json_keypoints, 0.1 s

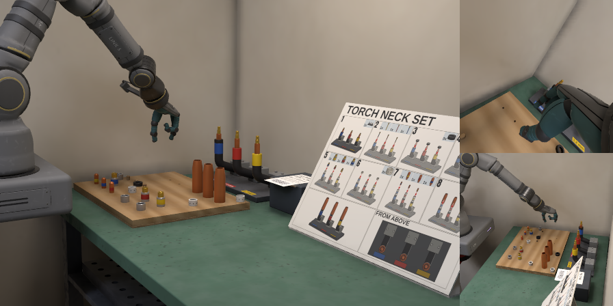R 510 199 143, -5 26 -97, 98 21 0, 26, tips 13 13 104, 13 66 105, 5 37 62. Base. Camera -169 -1265 396, 51 84 -18, 86 -52 1
{"arm": {"points": [516.1, 168.3, 258.7, 487.4, 194.3, 142.8, 532.7, 203.8, 142.9], "thumb": [13.2, 12.7, 104.4], "index": [12.8, 66.1, 105.4], "middle": [5.1, 36.9, 62.3]}, "base": [0.0, 0.0, 0.000]}

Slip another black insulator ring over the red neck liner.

{"arm": {"points": [476.7, 168.2, 224.6, 447.6, 192.9, 108.5, 492.4, 202.9, 108.5], "thumb": [13.3, 13.3, 104.4], "index": [12.8, 65.6, 105.4], "middle": [5.1, 37.0, 62.4]}}
